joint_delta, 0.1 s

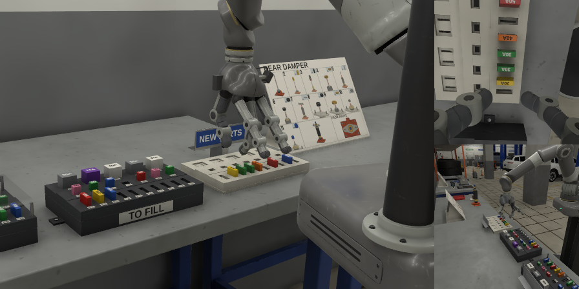R joints -46 41 -51 103 20 66 124, 594 79 964, -2 0 -100, -95 -31 2, 35, tips 0 -30 175, 30 124 157, 0 28 178, -30 125 157. Torso joints 779. Camera -499 547 1317, 89 -35 -29, -35 -94 4

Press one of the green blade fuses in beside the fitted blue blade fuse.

R528517511497520481480501t500500500i500500500m500500500r500500500
